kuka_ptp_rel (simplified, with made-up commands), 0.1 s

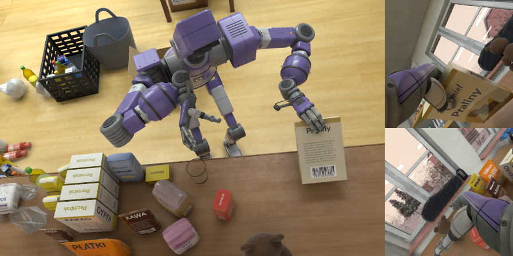R joints 139 41 -73 144 -144 115 -3, 503 -94 372, 86 48 -16, 47 -88 -9, 96, tips 15 -12 123, 21 106 124, 4 106 125, -13 107 122. L joints 24 70 -8 134 -46 -44 86, 544 297 166, 91 16 -39, -42 24 -88, 31, tips 15 -24 124, 21 -70 126, 4 -71 125, -13 -71 121. Torso joints 278. Camera 1094 -155 1303, -56 2 -83, 33 92 -20

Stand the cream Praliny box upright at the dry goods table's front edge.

R: PTP_REL {A1 0.13, A2 -0.05, A3 0.12, A4 -0.09, A5 0.15, A6 0.02, A7 -0.08}
L: PTP_REL {A1 4.14, A2 4.45, A3 -0.69, A4 0.36, A5 10.10, A6 0.02, A7 -3.98}
L: GRIP(15.6)
SET_torso({t1 -0.9})
